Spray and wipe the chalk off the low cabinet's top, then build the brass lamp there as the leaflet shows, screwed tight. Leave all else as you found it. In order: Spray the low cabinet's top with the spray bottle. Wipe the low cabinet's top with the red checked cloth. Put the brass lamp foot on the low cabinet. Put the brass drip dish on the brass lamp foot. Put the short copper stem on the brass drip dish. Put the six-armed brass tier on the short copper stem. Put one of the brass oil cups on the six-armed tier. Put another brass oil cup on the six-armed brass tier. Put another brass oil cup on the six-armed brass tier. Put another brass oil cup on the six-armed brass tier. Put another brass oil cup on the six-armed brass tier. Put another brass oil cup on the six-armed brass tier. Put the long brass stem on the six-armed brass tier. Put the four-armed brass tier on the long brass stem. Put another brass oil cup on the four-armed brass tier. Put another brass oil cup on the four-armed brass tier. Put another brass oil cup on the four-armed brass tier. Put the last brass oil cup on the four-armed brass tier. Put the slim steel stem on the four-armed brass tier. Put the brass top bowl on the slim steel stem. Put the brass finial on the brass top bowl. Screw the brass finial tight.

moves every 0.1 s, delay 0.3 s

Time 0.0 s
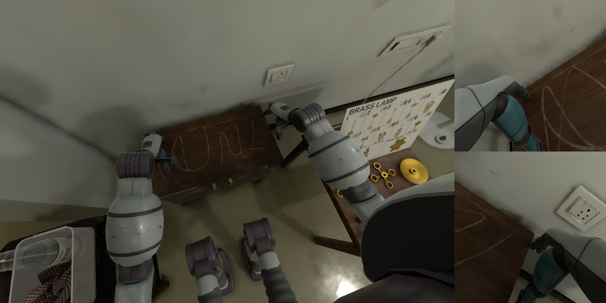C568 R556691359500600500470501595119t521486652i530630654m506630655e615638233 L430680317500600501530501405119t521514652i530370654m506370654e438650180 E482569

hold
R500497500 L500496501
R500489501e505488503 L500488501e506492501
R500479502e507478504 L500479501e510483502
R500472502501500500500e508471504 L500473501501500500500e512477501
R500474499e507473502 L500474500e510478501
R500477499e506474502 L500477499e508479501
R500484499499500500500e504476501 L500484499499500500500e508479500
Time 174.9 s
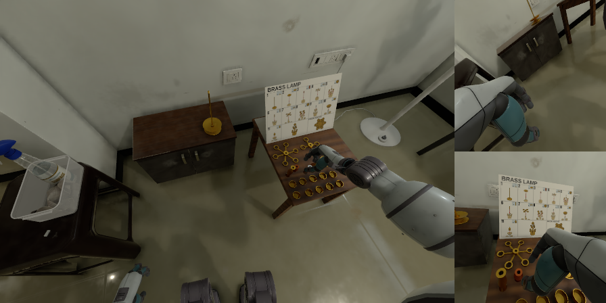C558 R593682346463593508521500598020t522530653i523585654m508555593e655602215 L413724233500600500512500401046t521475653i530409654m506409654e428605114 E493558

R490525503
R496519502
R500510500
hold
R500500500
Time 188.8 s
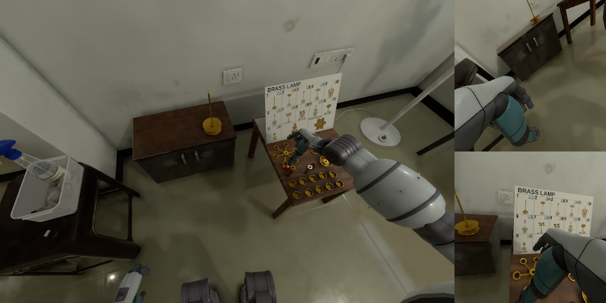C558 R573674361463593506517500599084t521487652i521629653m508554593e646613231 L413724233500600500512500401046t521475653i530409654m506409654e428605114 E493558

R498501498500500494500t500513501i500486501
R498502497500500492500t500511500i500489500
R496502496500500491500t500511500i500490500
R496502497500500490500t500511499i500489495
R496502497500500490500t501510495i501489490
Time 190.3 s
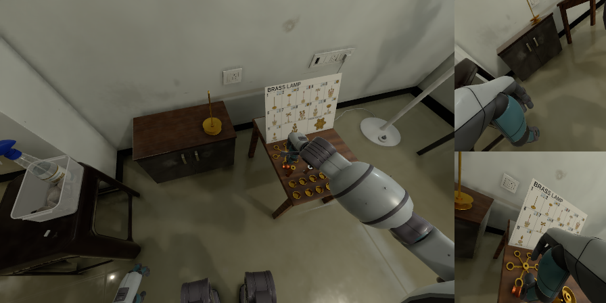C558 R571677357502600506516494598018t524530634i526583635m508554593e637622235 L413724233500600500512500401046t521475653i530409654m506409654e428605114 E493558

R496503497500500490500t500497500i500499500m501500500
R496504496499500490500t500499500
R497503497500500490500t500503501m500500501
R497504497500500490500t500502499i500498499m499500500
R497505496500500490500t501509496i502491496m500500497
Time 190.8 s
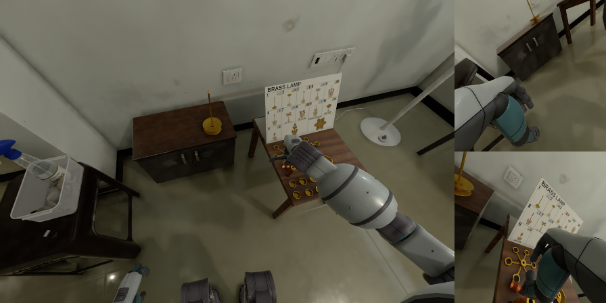C558 R570678355519598506515491598012t524534633i526578635m509554592e634625238 L414724233500600500512500401046t521475653i530409654m506409654e428605114 E493558

R496505496500501490500t500501500i500501500m500501500
R496505496500501490500m500500501
R496505497500500490500
R496506497500500490500
R497506497500500490500
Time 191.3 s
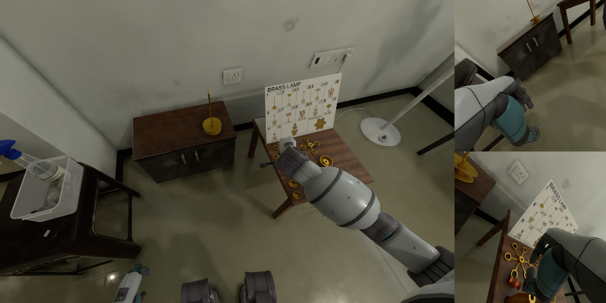C558 R570680353535593506514488598005t525540632i527575634m509555592e629629241 L413724233500600500512500401046t521475653i530409654m506409654e428605114 E493558

R497507496500500490500
R497508497500500490500
R497510496500501490500e490505506
R497513497500501491500
R497516497500500492500
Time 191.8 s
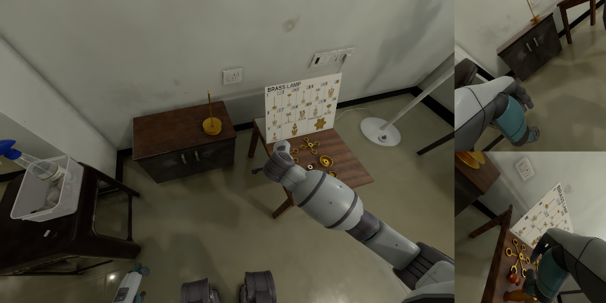C558 R569683351551586506512486598009t524537633i526579635m508554593e623633243 L413724233500600500512500401046t521475653i530409654m506409654e428605114 E493558

R498518498500500495500
R499517499
R501514500
R500509500
R500504500
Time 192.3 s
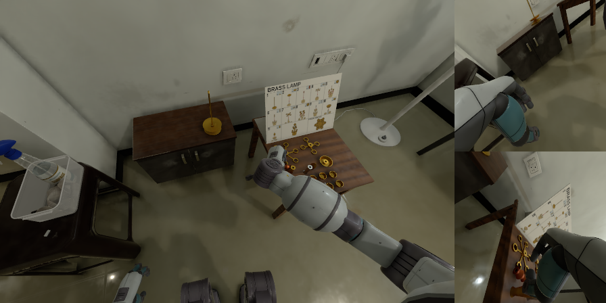C558 R568690350561579505511485598009t524537633i526579635m508554593e618636245 L414724233500600500512500401046t521475653i530409654m506409654e428605114 E493558

hold
hold
R504507501
R509514501
R511519501500499499500
R510516501e505497499
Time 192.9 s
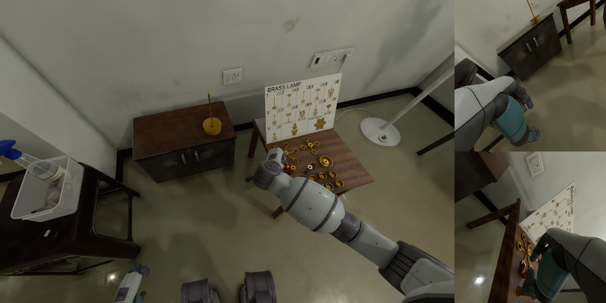C558 R568693350561579506511485598009t524537633i526579635m508554593e617637245 L413724233500600500512500401046t521475653i530409654m506409654e428605114 E493558

R506511501
hold
hold
hold
hold
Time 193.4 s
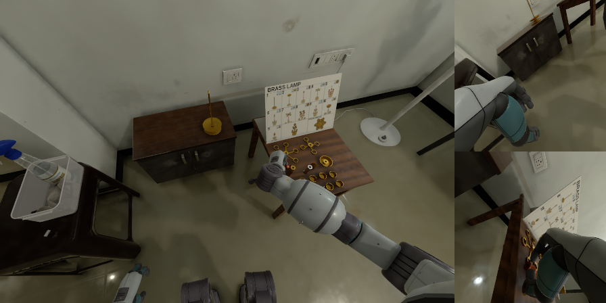C558 R572700351562578506510484598009t524537633i526579635m508554593e618636244 L413724233500600500512500401046t521475653i530409654m506409654e428605114 E493558

R501501500
R502502500
R503503500
R503504500
R503504500
R503504500
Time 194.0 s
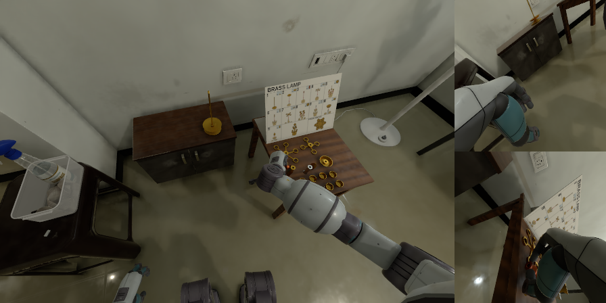C558 R573701351562578506510485598009t524537633i526579635m508554593e618636244 L413724233500600500512500401046t521475653i530409654m506409654e428605114 E493558

R502503500
hold
hold
hold
Rt500504500i500497501
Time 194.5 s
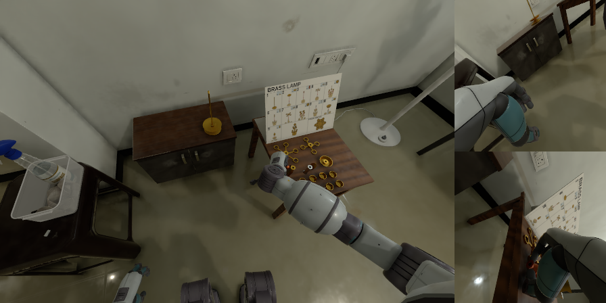C558 R574702351562579506510484598009t524537633i526579635m508554593e619636243 L413724233500600500512500401046t521475653i530409654m506409654e428605114 E493558

Rt500506500i500496501
Ri500496501
Rt500499500i500499500
Rt500501498i500497498m500500498
Rt500505497i501494496m500499496
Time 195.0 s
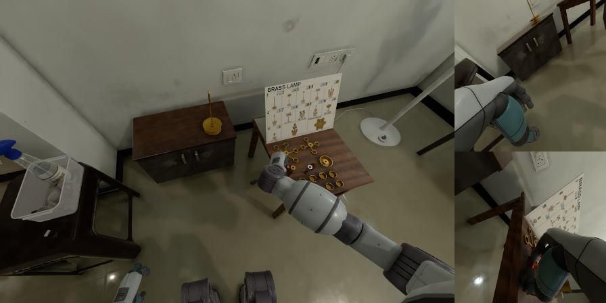C558 R574703351562579506510484598005t524541634i526577636m508554593e619636243 L413724233500600500512500401046t521475653i530409654m506409654e428605114 E493558

Rt501506497i501494497
Rt501504498i501496498m500500496
Rt501503499i501497499m500500496
Rm500500496
Ri500497499m500500496
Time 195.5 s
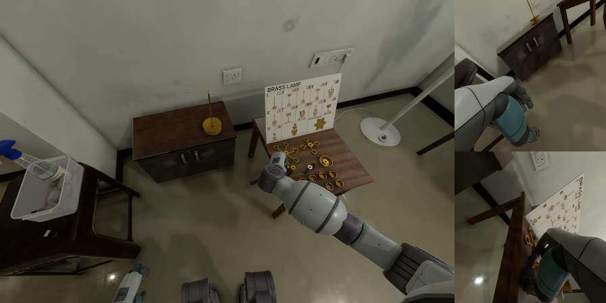C558 R574703351562579506510485598004t524541633i527576635m508553589e619636243 L413724233500600500512500401046t521475653i530409654m506409654e428605114 E493558

Rm500500496
hold
Ri501496499m500500497
Rm500501497
Rt501504499
